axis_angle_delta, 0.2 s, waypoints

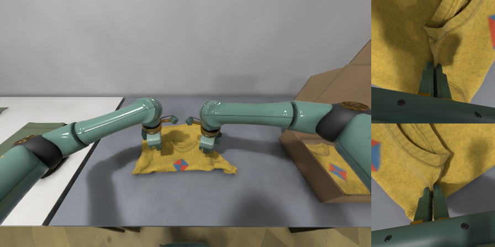R 478 -88 36, 0 -1 -100, 95 -31 0, 5. L 494 119 37, 0 -1 -100, -98 -19 0, 2. Base. Head 0 45. Camera 181 0 495, 71 0 -71, 0 -100 0

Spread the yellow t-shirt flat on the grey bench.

right position: -0.3 0.0 1.4; rotation: 0.00 0.00 1.00 3.9; gripper: 0.7
left position: -0.5 0.0 1.5; rotation: -0.01 -0.01 -1.00 1.7; gripper: 0.0
base: 0.0 0.0 0.0
head: 0.1 0.0
